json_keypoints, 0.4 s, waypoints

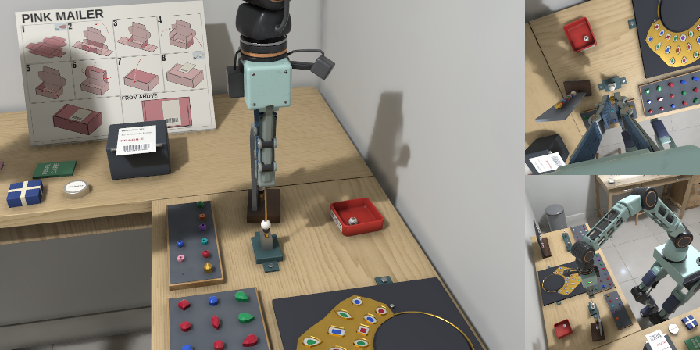R 597 58 159, -1 0 -100, -11 -99 1, 11. Base. Camera 404 -637 594, 22 82 -52, 96 -27 -2
{"arm": {"points": [597.9, 58.6, 278.6, 598.7, 73.4, 158.5, 595.2, 42.7, 158.7]}, "base": [0.0, 0.0, 0.000]}

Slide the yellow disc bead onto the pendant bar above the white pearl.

{"arm": {"points": [596.8, 59.0, 256.6, 597.5, 71.8, 136.6, 594.5, 45.2, 136.7]}, "base": [-0.2, 0.2, 0.000]}
